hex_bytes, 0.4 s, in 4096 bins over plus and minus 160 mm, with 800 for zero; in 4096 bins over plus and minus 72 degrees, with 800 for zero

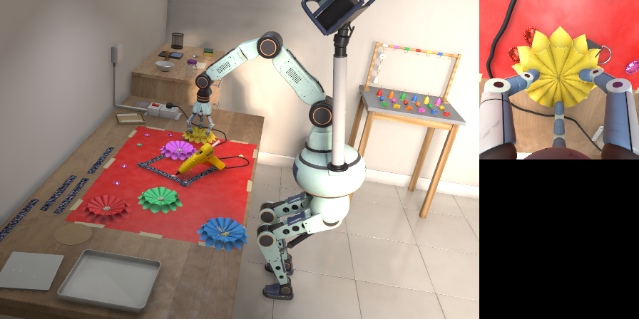R -75 934 2102, -1 100 0, -86 -1 51, 71, tips 0 -44 147, 38 22 146, -37 22 146. Base. Camera 1722, 6 45 89, 99 -13 0

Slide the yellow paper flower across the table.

8008018148008008007F2800800800800800800800800800800800800
